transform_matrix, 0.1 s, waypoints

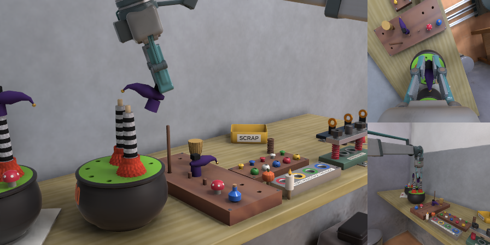R 934 200 1038, -11 -27 -96, -92 39 -1, 15. Camera 315 629 1152, 77 -59 -24, -61 -79 -3
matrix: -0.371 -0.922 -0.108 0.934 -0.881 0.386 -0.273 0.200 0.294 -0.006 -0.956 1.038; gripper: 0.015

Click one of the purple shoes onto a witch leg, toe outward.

matrix: -0.180 -0.981 -0.070 0.934 -0.904 0.193 -0.381 0.215 0.388 -0.005 -0.922 1.050; gripper: 0.000
